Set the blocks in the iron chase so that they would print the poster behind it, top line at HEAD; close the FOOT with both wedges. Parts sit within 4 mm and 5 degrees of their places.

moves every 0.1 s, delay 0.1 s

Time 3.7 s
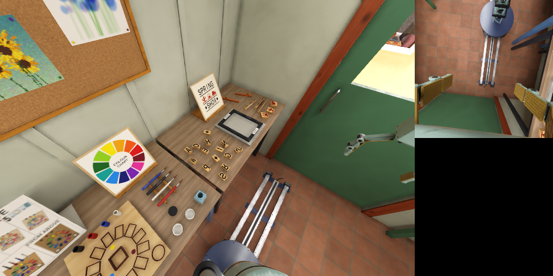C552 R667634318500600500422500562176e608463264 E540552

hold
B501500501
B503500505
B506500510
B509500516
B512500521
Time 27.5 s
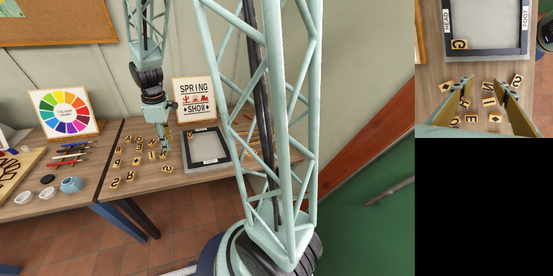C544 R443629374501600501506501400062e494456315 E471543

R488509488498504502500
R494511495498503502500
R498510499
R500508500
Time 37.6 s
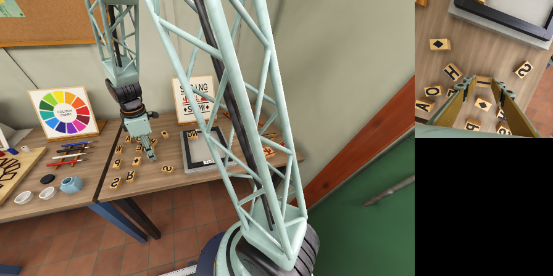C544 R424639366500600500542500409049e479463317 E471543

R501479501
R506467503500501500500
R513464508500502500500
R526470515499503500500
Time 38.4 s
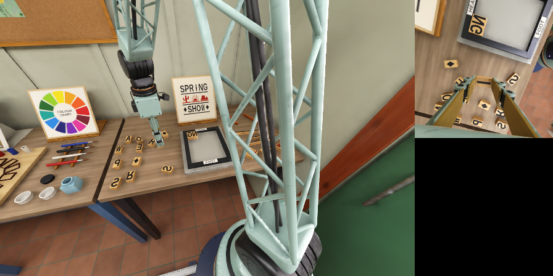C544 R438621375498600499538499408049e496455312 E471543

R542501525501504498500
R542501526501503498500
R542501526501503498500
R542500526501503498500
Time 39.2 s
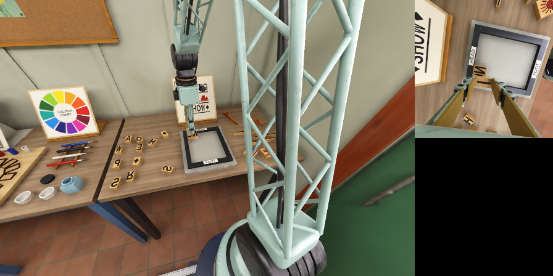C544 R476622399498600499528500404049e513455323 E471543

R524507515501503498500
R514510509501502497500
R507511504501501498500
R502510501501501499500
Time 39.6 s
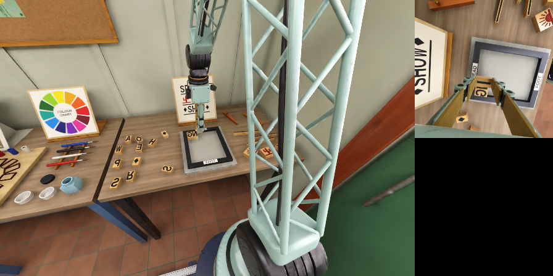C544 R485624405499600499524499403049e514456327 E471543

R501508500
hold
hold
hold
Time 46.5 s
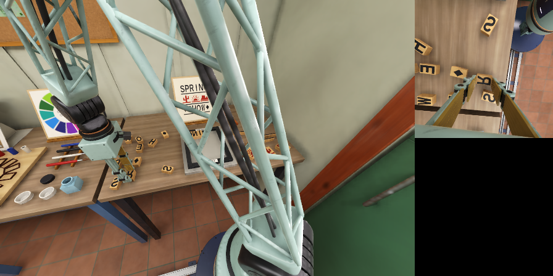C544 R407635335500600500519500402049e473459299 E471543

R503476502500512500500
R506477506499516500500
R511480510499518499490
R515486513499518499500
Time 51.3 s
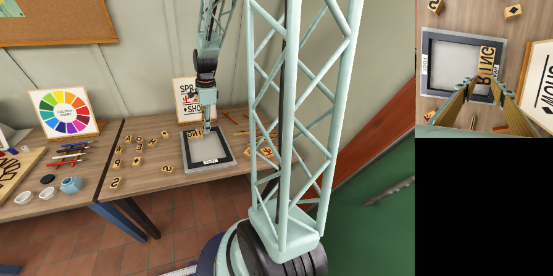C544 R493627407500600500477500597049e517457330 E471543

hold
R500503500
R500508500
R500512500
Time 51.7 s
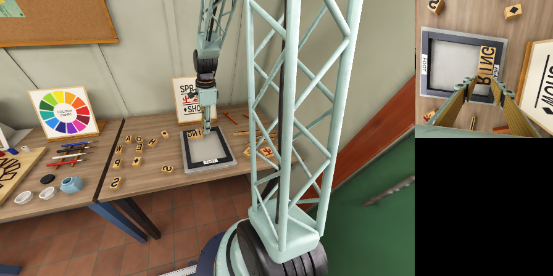C544 R493628407500600500477500597049e517457330 E471543

R500512499
R499510499
R499508500
R499505500
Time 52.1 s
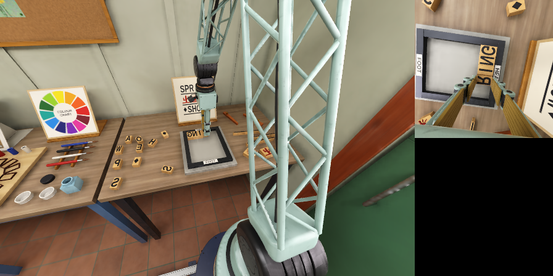C544 R493633407500600500477500597049e516459333 E471543

R499503500
hold
hold
hold
hold
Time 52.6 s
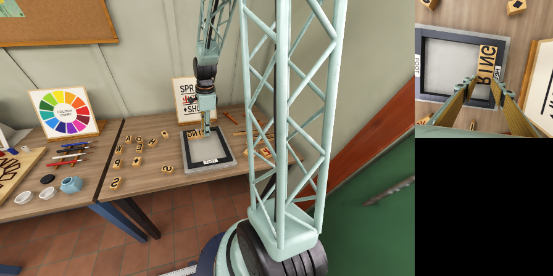C544 R492634407500600500477500597049e515460334 E471543

R500500500500500500513
hold
hold
hold
hold
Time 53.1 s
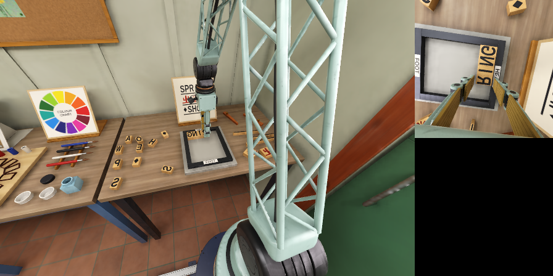C544 R492634407500600500477500597062e515460334 E471543

hold
R500497500
R500491500
R494487496
R482488491
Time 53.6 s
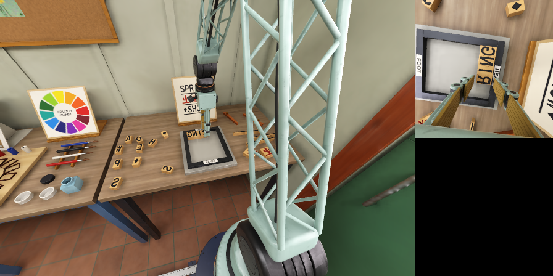C544 R492632407500600500477500597062e516459333 E471543

R469492485
R458497480500501500500
R452500476
R450500476
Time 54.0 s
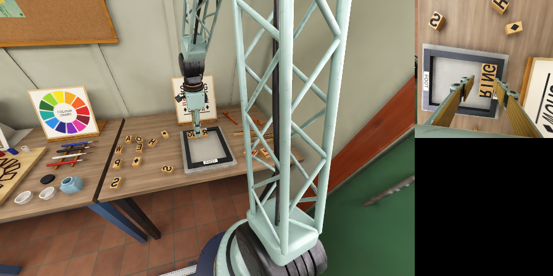C544 R477629399501600501477500597062e511457327 E471543

R450500476
R450500476
R451500476499501502500
R451500476
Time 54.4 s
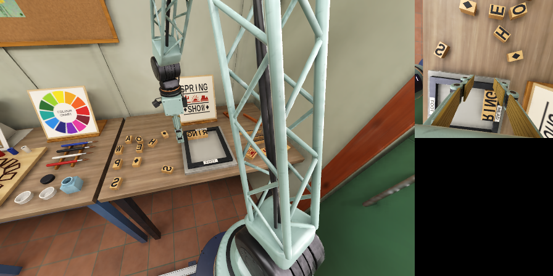C544 R456629388502600501478499597062e500457322 E471543

R450501475
R450501476
R450500476
R451500476498501502500
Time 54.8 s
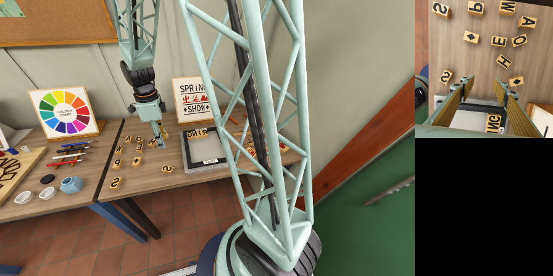C544 R434629377502600501479499598062e490459317 E471543

R451500476
R450501476
R450500476
R449500476499501503500
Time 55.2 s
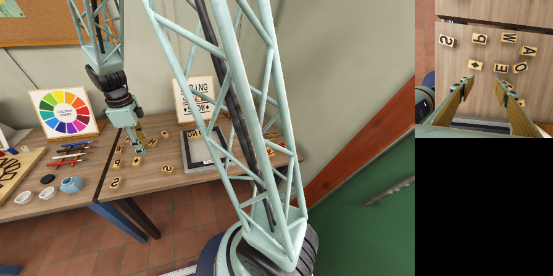C544 R410629365502600501479499598062e476462312 E471543

R452501476
R455501478
R462502482
R470505486
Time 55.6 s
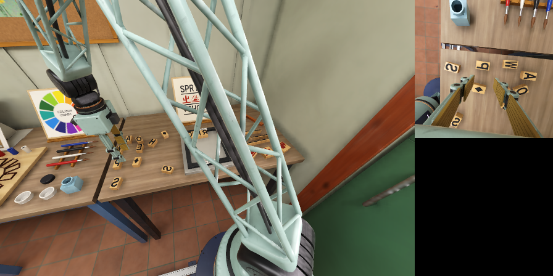C544 R393629356502600501480499598062e467465309 E471543

R479508491
R489511496499501502500
R496511499
R499508500
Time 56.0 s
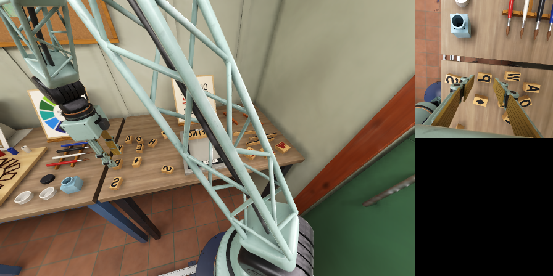C544 R385633352501600500481500598062e460468308 E471543

R500505500
hold
hold
hold
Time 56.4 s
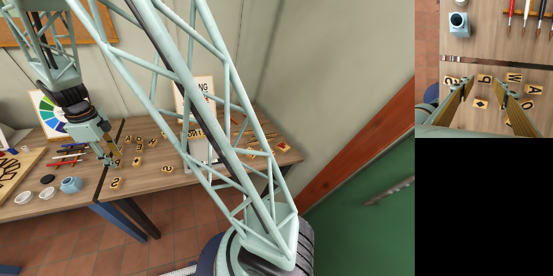C544 R385635352500600500481500598062e460469309 E471543

R501504501
R501508502
R501511501
R500511500
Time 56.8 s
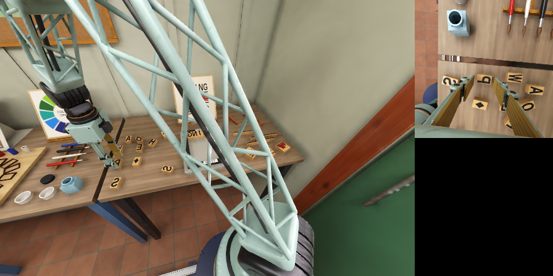C544 R385637352500600500481500598062e459470310 E471543

R500507500
hold
hold
R500500500
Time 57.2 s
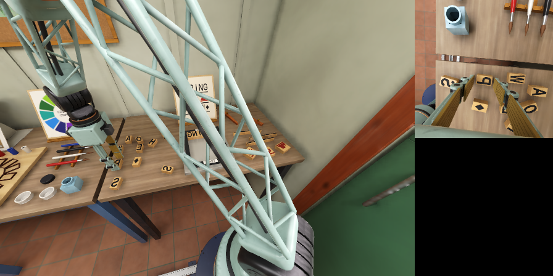C544 R385639352500600500481500598062e457471311 E471543

R500500500500500500479
R500500500
hold
hold
hold
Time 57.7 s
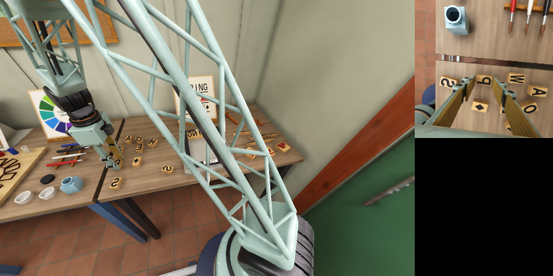C544 R385639352500600500481500598049e457471311 E471543

hold
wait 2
R500491500
R501480501
R507467503
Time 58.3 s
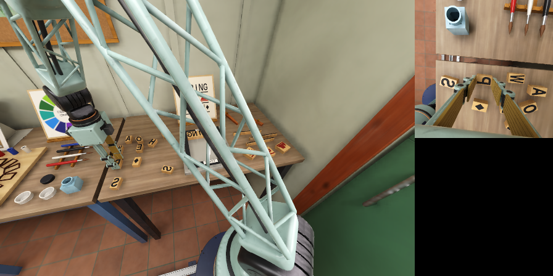C544 R385638352500600500481500598049e459470310 E471543

R514464507
R529468513
R541480519499499499500
R548491523
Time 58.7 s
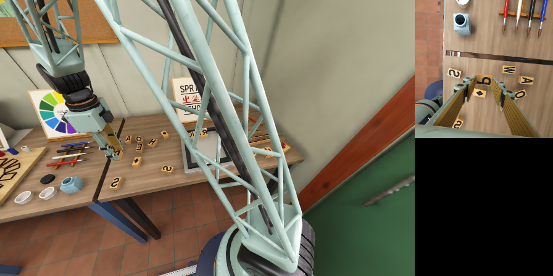C544 R392624356499600500481499598049e470463307 E471543

R549497524
R549500524501500498500
R550501523
R550501523
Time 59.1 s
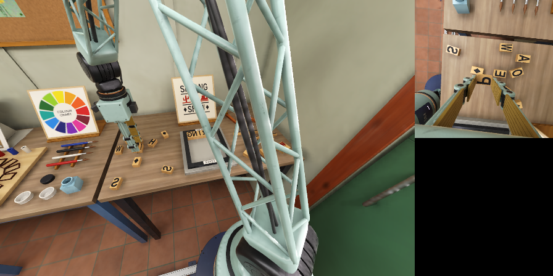C544 R413621366498600499480501598049e483459310 E471543

R550500524501499498500
R550500523
R549500523
R550501523501500497500
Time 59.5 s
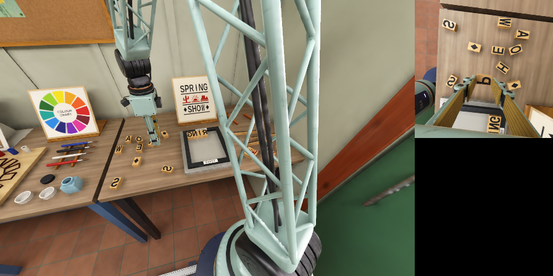C544 R435621377497600499479500598049e494456313 E471543

R550501524
R550501524501499497500
R550500524
R549500524
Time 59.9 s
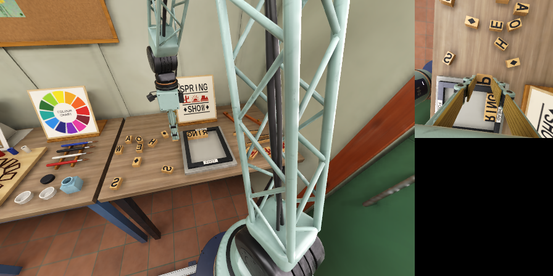C544 R456621387498600499478501598049e504455317 E471543

R550500524
R550501524
R549501523501499498500
R546501522
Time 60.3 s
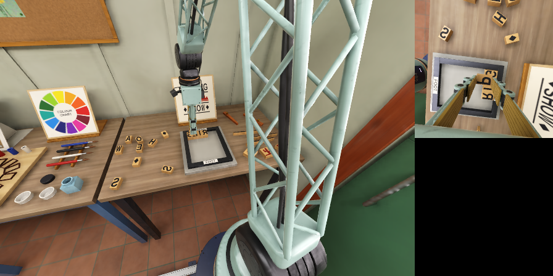C544 R478621398498600499478501598049e513454321 E471543

R542501521
R533503517
R526506512501499497500
R515510507
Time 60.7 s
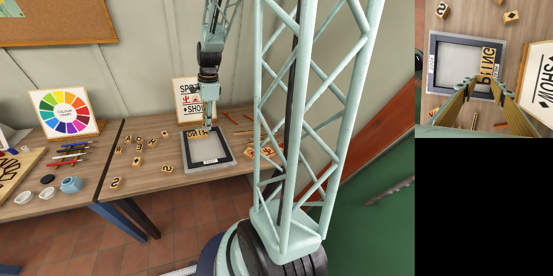C544 R496622406497600499477501597049e520455326 E471543

R507512504
R502511502
R500507500
hold
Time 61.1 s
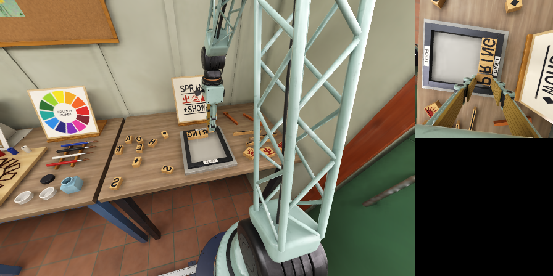C544 R500626409500600499476501597049e521457330 E471543

R500501500
hold
hold
R500504500
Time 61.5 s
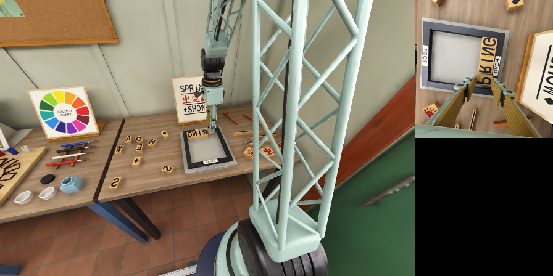C544 R500627409500600500476500597049e520457330 E471543

R500508500
R500512500
R499513500
R499511500
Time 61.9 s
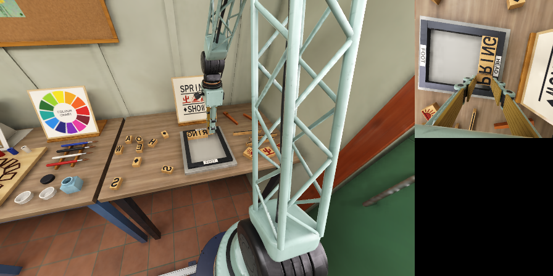C544 R500630409500600499476500597049e520458332 E471543

R499507499
R499505499
hold
hold
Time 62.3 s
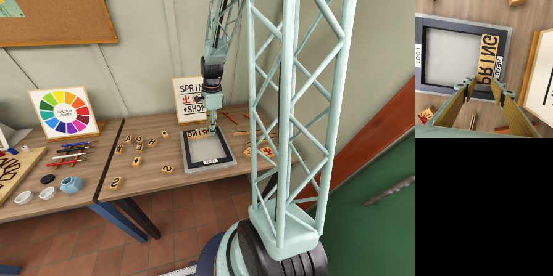C544 R500634408500600500476500597049e519459335 E471543

hold
R500501500
hold
R500500500500500500513
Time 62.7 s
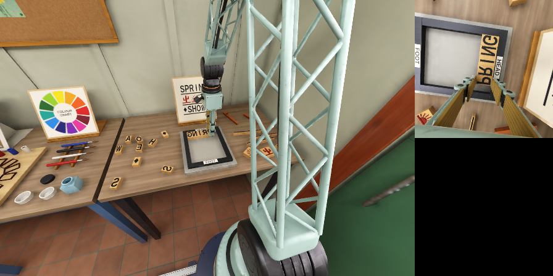C544 R500634408500600500476500597049e519459335 E471543

hold
hold
hold
hold
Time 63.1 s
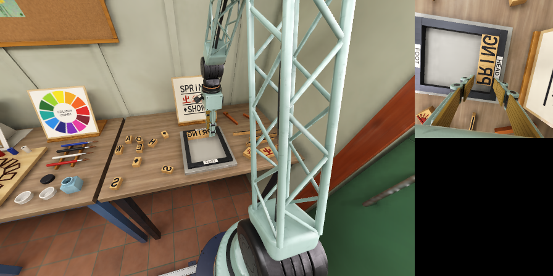C544 R500634408500600500476500597062e519459335 E471543

R500494500
R498488499
R489487492500501500500
R479490484
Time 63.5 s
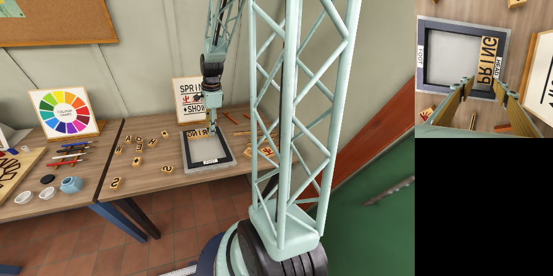C544 R499631408500600500476500597062e519458333 E471543

R468494474500502500500
R460498469500502500500
R456500467499502500500
R456500466499502501500
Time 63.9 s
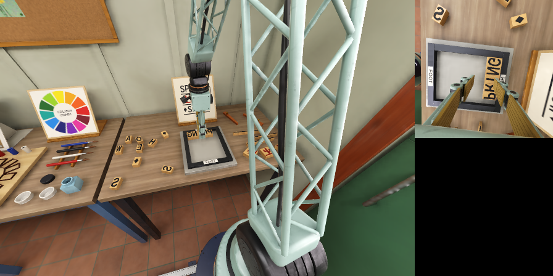C544 R484629396501600501479499598062e514456325 E471543

R456500465499502502500
R457500465499502502500
R456500466498502502500
R456500466498502502500
